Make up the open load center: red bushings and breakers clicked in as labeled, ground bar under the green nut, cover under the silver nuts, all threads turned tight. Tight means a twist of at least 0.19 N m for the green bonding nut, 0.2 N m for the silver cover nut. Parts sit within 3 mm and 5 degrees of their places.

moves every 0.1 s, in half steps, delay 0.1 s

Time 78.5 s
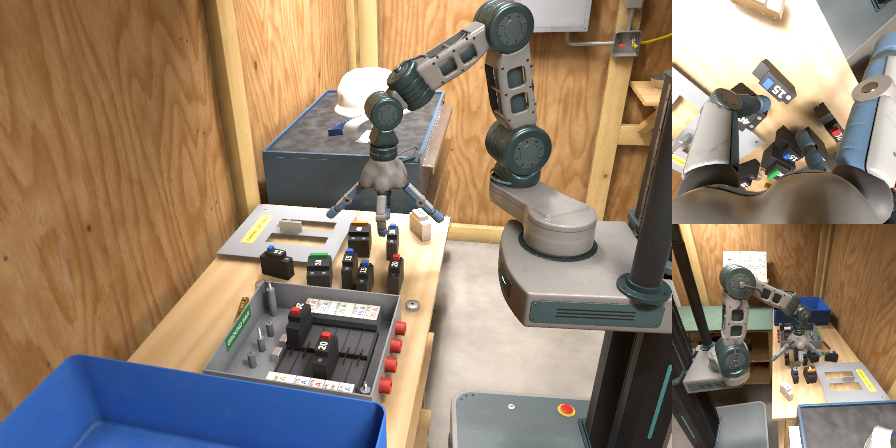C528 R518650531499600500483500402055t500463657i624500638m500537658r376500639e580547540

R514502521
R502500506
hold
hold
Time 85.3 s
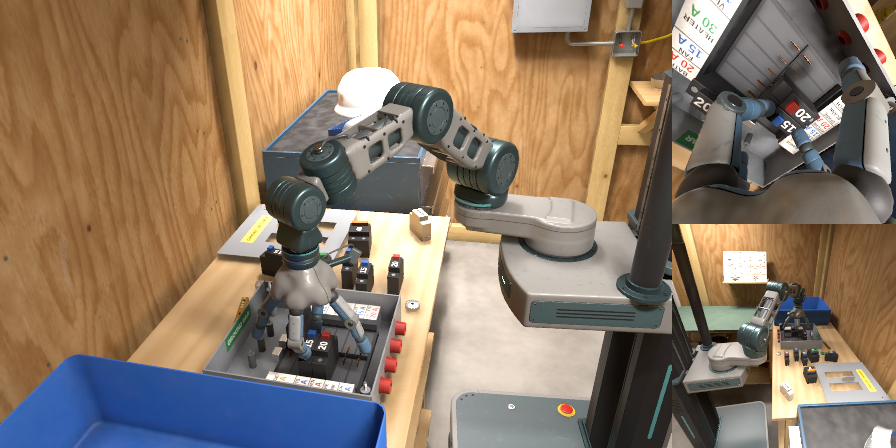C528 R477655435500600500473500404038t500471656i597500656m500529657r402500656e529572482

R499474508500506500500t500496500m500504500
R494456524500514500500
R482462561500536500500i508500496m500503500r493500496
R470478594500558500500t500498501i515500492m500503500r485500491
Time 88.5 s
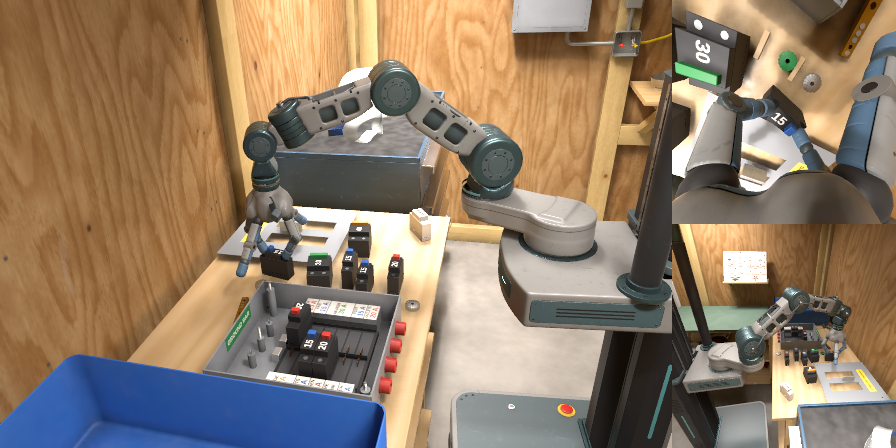C528 R453659519500600500412500548039t500471656i623500639m500530657r377500639e522571524

R502474498500496500500t500518492i493500506m500472486r507500505
R503450490500492500500i493500505r507500505e512490499
R514430465500474500500i493500505r507500505
R524422440500452500500i494500504r507500505
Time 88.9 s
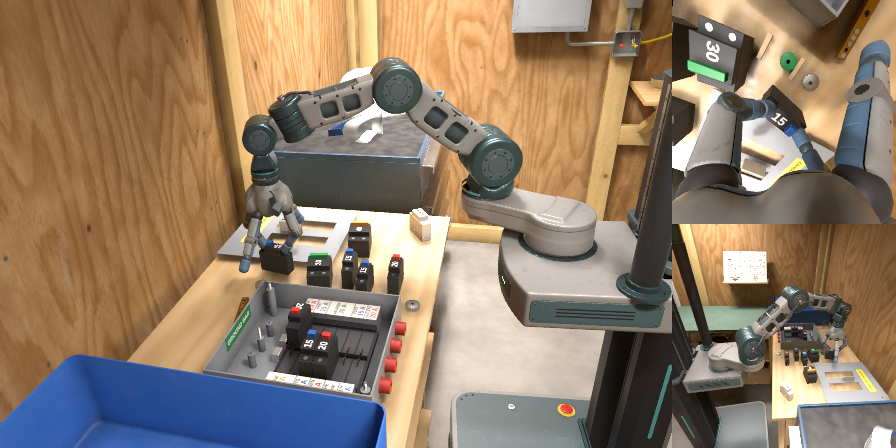C528 R453654518500600500411500545037t500472656i615500646m500529657r386500646e523570524

R532432418500434498500i493500505r507500505
R535452405500424498500i493500504r507500504
R537466403500420500500i495500503r507500504
R539472403500420500500t500517493i499500500
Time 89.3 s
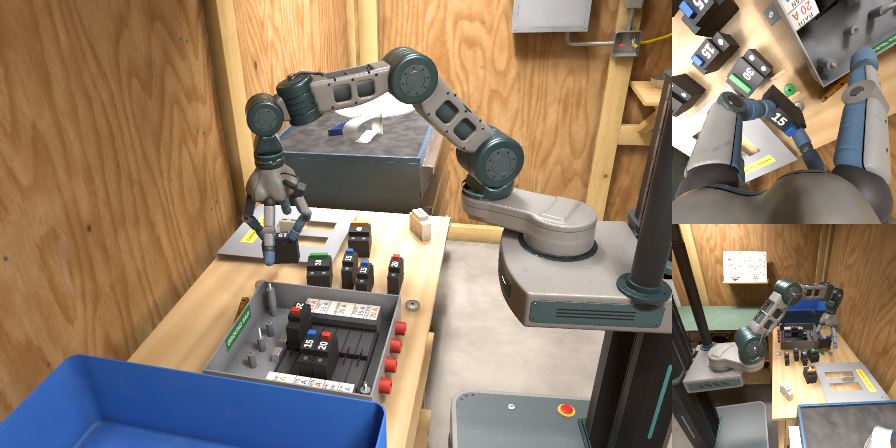C528 R460640502500600500400500501037t500472656i607500651m500529657r393500651e529564517

R539474403500420498500i497500501r505500503
R537476403500420498500
R537476403500420500500i495500503
R539478403500422500500i494500503r501500500
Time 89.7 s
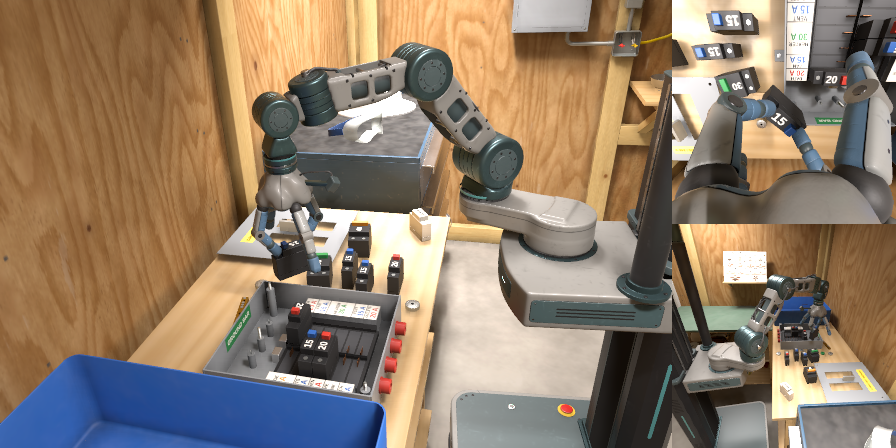C528 R468634480500600500418500443037t500472656i603500653m500529656r399500655e534561509

R537488405500424500500e507506459
R534500413500428500500
R524516440500450500500r502500501
R514526467500474498500
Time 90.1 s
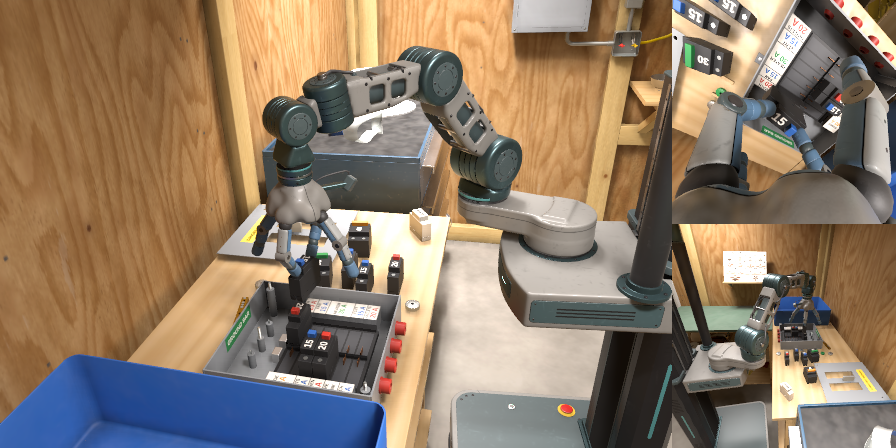C528 R476632460499600501462500408037t500472656i598500656m500529656r401500655e536561500

R503518488500490498500
R500506500
R500500502
hold
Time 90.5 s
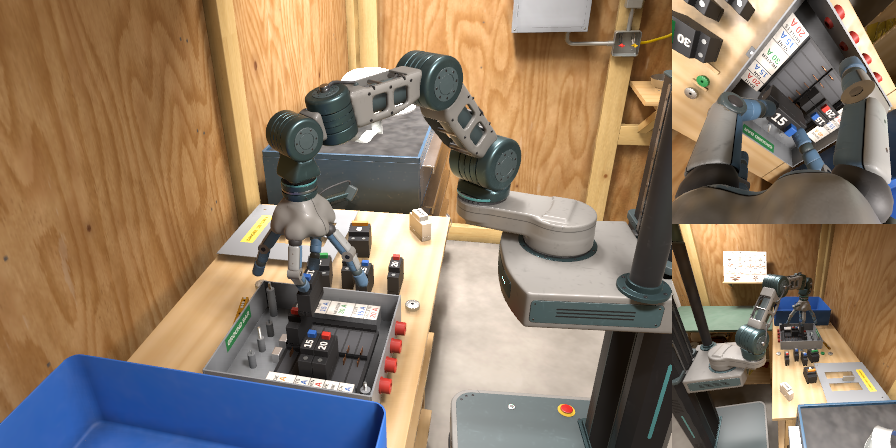C528 R477635456500600501474501404037t500472656i597500656m500529656r402500656e535562497

R500502500
R500520502498500502500
R500542504
R498558502498502502500
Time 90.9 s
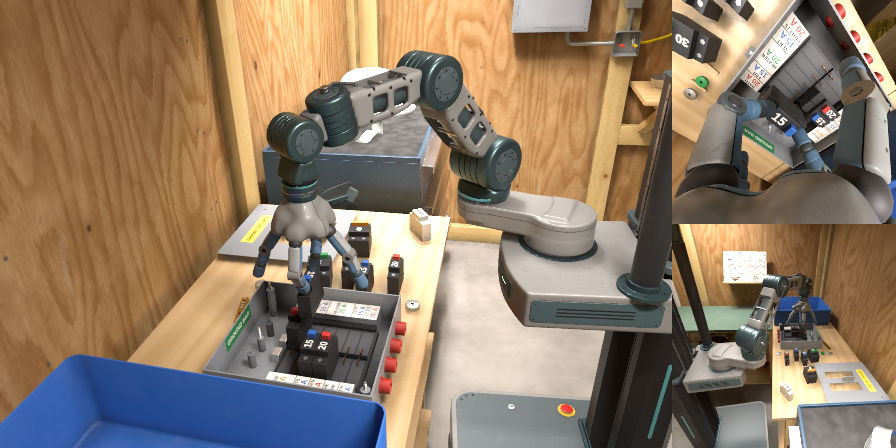C528 R477637456500600500473500404037t500472656i597500656m500529657r403500656e535562498

R496562500
R496554500
R496540500
R498530500
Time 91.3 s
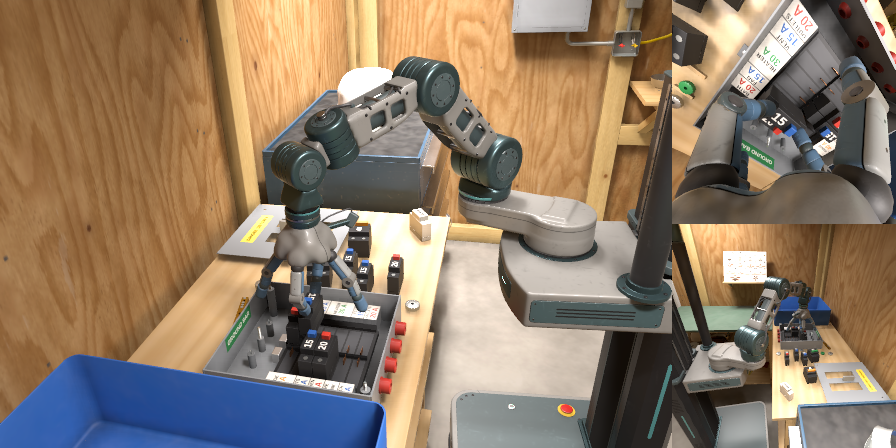C528 R477650456499600500472499404037t500472656i597500656m500529656r403500656e534565497

R500522500
R500516500
R500514500
R500518500
